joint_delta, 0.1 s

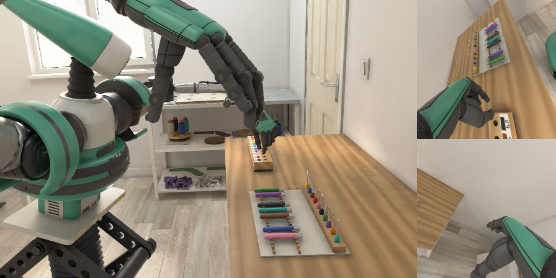R joints 8 121 31 90 114 -79 16, 482 -387 434, 0 0 -100, 100 0 0, 96, tips 15 -12 123, 21 106 124, 4 106 125, -13 107 122, -28 104 102. L joints 79 97 -71 93 113 -67 -62, 436 508 103, -1 19 -98, -61 77 16, 8, tips 15 -31 124, 16 -64 126, 6 -43 74, -10 -40 66, -21 -39 60. Torso joints 201. Base. Camera 600 -780 522, -26 92 -28, 97 26 -5

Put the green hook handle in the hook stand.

R500500500500500500500500 L503426517440532409495501t500500500i500500500m500500500r500500499l501500500 B500500500
